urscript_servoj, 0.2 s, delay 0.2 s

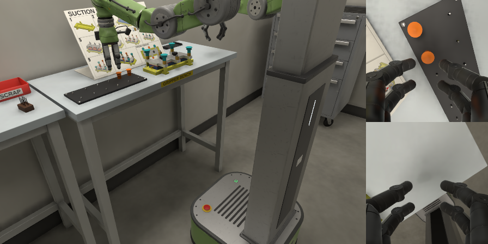R joints 12 -27 81 58 121 147 -125, 450 -278 956, 0 0 -100, -59 -81 0, 40, tips 19 -28 147, 18 28 147, -18 28 146, -18 -28 147. L joints 10 -1 59 50 127 139 91, 537 280 932, 0 -1 -100, -91 42 0, 33, tips 18 25 147, 18 -25 147, -18 -25 147, -18 25 147. Torso joints 759. Base. Camera -385 821 1258, 60 -62 -51, -72 -69 -2
servoj([0.2144, -0.4757, 1.4206, 1.0144, 2.1033, 2.5665, -2.1902]) # right
rq_move(175) # right
set_thumb([0.019, -0.028, 0.147]) # right
set_index([0.018, 0.028, 0.147]) # right
set_middle([-0.018, 0.028, 0.146]) # right
set_ring([-0.018, -0.028, 0.147]) # right
servoj([0.1821, -0.0087, 1.0356, 0.8706, 2.2157, 2.4303, 1.5928]) # left
rq_move(187) # left
set_thumb([0.018, 0.025, 0.147]) # left
set_index([0.018, -0.025, 0.147]) # left
set_middle([-0.018, -0.025, 0.147]) # left
set_ring([-0.018, 0.025, 0.147]) # left
set_torso([0.759])
set_base([0.000, 0.000, 0.0000])

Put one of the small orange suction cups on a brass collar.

rq_move(174) # right
set_thumb([0.019, -0.029, 0.147]) # right
servoj([0.1841, -0.0071, 1.0021, 0.8897, 2.2375, 2.3982, 1.6253]) # left
set_thumb([0.018, 0.025, 0.146]) # left
